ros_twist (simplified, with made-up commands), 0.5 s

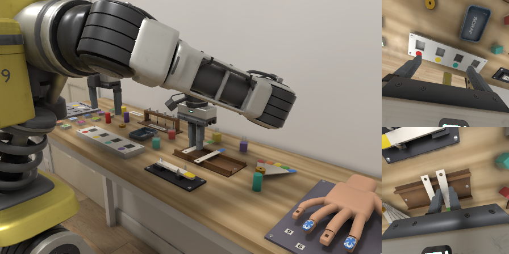R 409 -118 45, 0 0 -100, 13 99 0, 17. L 341 199 118, 0 0 -100, 0 -100 0, 110. Base. Camera -247 -576 377, 76 56 -33, 59 -81 1

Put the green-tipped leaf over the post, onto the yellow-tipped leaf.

right_twist: {linear: {x: -0.101, y: -0.012, z: 0.016}, angular: {x: 0.00, y: -0.01, z: -1.54}}
right_gripper: {position: 0.014}
left_twist: {linear: {x: 0.000, y: 0.000, z: 0.000}, angular: {x: 0.00, y: 0.00, z: 0.00}}
left_gripper: {position: 0.110}
cmd_vel: {linear: {x: 0.000, y: 0.000}, angular: {z: 0.000}}
